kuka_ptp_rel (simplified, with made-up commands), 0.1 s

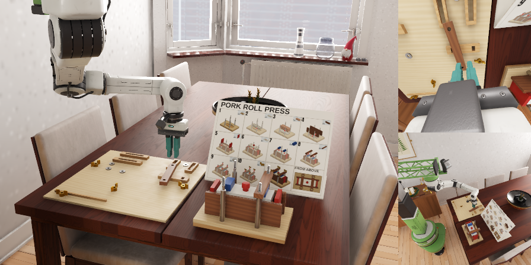R joints -63 62 99 95 -61 -84 -58, 755 56 117, 0 0 -100, 37 -93 0, 14. Torso joints 520. Base. Camera -343 -820 694, 77 54 -33, 58 -82 2

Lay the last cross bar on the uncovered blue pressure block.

PTP_REL {A1 -0.43, A2 -0.56, A3 0.09, A4 -1.75, A5 0.37, A6 0.84, A7 0.71}
GRIP(43.7)
